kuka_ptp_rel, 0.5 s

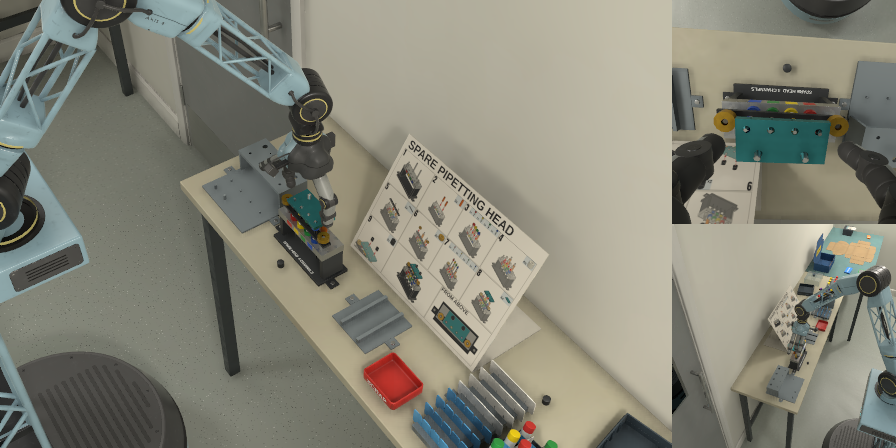R joints 32 29 13 111 -7 41 -106, 629 -213 178, 1 3 -100, -2 100 3, 112, tips 0 -70 176, 30 124 157, 0 65 178, -30 124 157. Torso joints 518. Base. Camera -86 -1351 1509, 39 57 -72, 82 -57 0

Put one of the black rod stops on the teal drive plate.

PTP_REL {A1 1.87, A2 -1.96, A3 -0.03, A4 7.17, A5 -0.10, A6 -5.15, A7 -1.25}
GRIP(76.5)
SET_thumb({thumb_x 0.0, thumb_y 12.6, thumb_z -0.4})
SET_middle({middle_x 0.0, middle_y -17.8, middle_z -6.1})
